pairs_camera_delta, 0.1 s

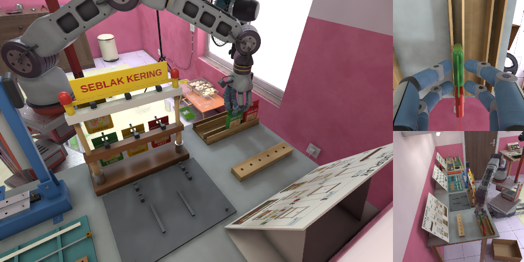R 150 -88 819, -2 77 64, -51 -56 65, 16, tips 18 -16 147, 18 16 147, -18 16 147, -18 -16 147. Base. Camera 572, 1 -77 -64

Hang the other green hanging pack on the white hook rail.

position x=+0 y=+0 z=+0 grip=-10 thumb thumb_x=+0 thumb_y=+5 thumb_z=+0 index index_x=+0 index_y=-5 index_z=+0 middle middle_x=+0 middle_y=-6 middle_z=+0 ring ring_x=+0 ring_y=+6 ring_z=+0 | base forward=+0 left=+0 turn_left=+0.0
